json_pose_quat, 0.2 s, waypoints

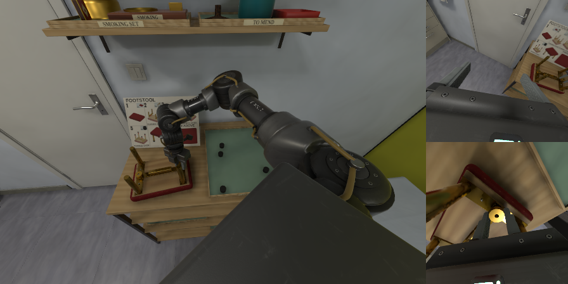R 523 -196 901, 0 2 -100, -91 -42 -1, 31. L 473 393 1266, 79 -17 -59, -27 -96 -9, 110. Base. Head -41 46. Camera 111 -53 1490, 52 -45 -72, -66 -76 0
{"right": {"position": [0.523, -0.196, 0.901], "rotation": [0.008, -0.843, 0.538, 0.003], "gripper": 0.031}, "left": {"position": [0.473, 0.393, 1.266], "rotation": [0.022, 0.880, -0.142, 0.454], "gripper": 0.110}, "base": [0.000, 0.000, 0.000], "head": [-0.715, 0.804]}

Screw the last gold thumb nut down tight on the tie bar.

{"right": {"position": [0.524, -0.197, 0.901], "rotation": [0.008, -0.684, 0.730, 0.001], "gripper": 0.021}, "head": [-0.713, 0.804]}
